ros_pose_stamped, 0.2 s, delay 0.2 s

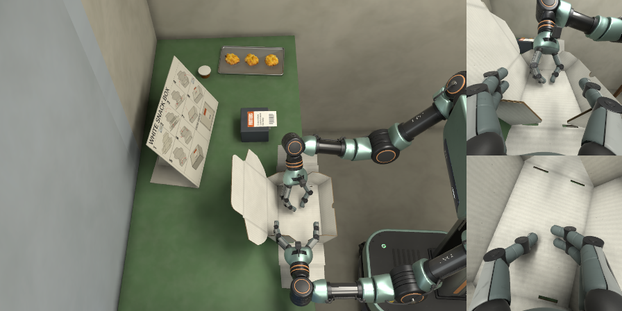R 568 -25 801, -11 58 -81, 92 37 14, 22, tips 0 -19 143, 12 18 145, -12 22 145. L 576 93 876, 5 -99 -14, -100 -6 1, 115, tips 0 66 146, 12 -65 147, -12 -67 146. Base. Camera 653 796 2368, 9 -55 -83, -100 -7 -6
right_pose: {position: {x: 0.5680, y: -0.0254, z: 0.8008}, orientation: {x: -0.515, y: -0.799, z: -0.226, w: 0.213}}
right_gripper: {position: 0.0220}
right_thumb: {thumb_x: 0.0000, thumb_y: -0.0190, thumb_z: 0.1430}
right_index: {index_x: 0.0115, index_y: 0.0181, index_z: 0.1447}
right_middle: {middle_x: -0.0115, middle_y: 0.0221, middle_z: 0.1445}
left_pose: {position: {x: 0.5761, y: 0.0927, z: 0.8755}, orientation: {x: 0.552, y: -0.516, z: 0.472, w: 0.454}}
left_gripper: {position: 0.1146}
left_thumb: {thumb_x: 0.0000, thumb_y: 0.0659, thumb_z: 0.1456}
left_index: {index_x: 0.0115, index_y: -0.0650, index_z: 0.1470}
left_middle: {middle_x: -0.0115, middle_y: -0.0665, middle_z: 0.1465}
base: {forward: 0.0000, left: 0.0000, turn_left: 0.000}

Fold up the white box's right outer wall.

right_pose: {position: {x: 0.5654, y: -0.0285, z: 0.7894}, orientation: {x: -0.519, y: -0.797, z: -0.220, w: 0.214}}
right_gripper: {position: 0.0361}
right_thumb: {thumb_x: 0.0000, thumb_y: -0.0275, thumb_z: 0.1459}
right_index: {index_x: 0.0115, index_y: 0.0251, index_z: 0.1467}
right_middle: {middle_x: -0.0115, middle_y: 0.0265, middle_z: 0.1473}
left_pose: {position: {x: 0.5544, y: 0.0893, z: 0.8722}, orientation: {x: 0.558, y: -0.509, z: 0.466, w: 0.462}}
left_gripper: {position: 0.1261}
left_thumb: {thumb_x: 0.0000, thumb_y: 0.0718, thumb_z: 0.1456}
left_index: {index_x: 0.0115, index_y: -0.0709, index_z: 0.1470}
left_middle: {middle_x: -0.0115, middle_y: -0.0744, middle_z: 0.1463}
base: {forward: 0.0001, left: -0.0002, turn_left: 0.000}
